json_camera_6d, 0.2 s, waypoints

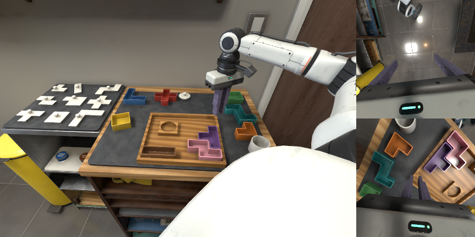R 159 -30 643, 0 77 64, -90 28 -33, 17. L -467 414 55, 0 76 65, 1 65 -76, 128. Base. Head -48 40. Camera 480, 0 -77 -64
{"right": {"position": [0.159, -0.030, 0.643], "rotation": [0.436, 0.578, -0.690, -0.900, 0.280, -0.335], "gripper": 0.017}, "left": {"position": [-0.467, 0.414, 0.055], "rotation": [1.000, -0.009, 0.012, 0.015, 0.645, -0.764], "gripper": 0.128}, "base": [0.000, 0.000, 0.000], "head": [-0.832, 0.697]}

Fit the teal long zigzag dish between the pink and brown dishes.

{"right": {"position": [0.196, -0.043, 0.660], "rotation": [0.290, 0.615, -0.733, -0.957, 0.186, -0.223], "gripper": 0.017}, "left": {"position": [-0.467, 0.414, 0.055], "rotation": [1.000, -0.009, 0.012, 0.015, 0.645, -0.764], "gripper": 0.128}, "base": [0.000, 0.000, 0.000], "head": [-0.829, 0.697]}
